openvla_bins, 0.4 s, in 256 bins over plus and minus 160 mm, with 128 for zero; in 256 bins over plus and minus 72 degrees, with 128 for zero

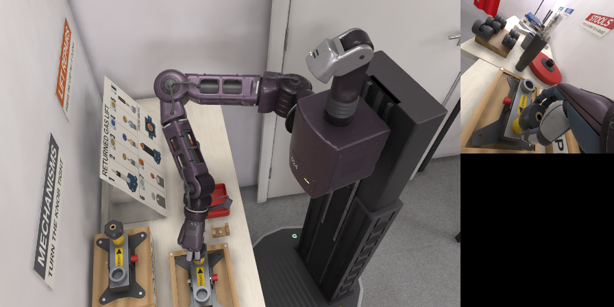R -88 268 1144, 0 62 79, -23 77 -60, 42, tips 14 8 105, 21 63 105, 2 64 105, -8 33 50, -18 33 45. Base. Camera 1190, -1 -62 -78

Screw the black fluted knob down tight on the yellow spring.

127 129 127 129 162 172 87 128 128 128 128 128 128 128 128 128 128 129 127 128 129 127 128 128 128
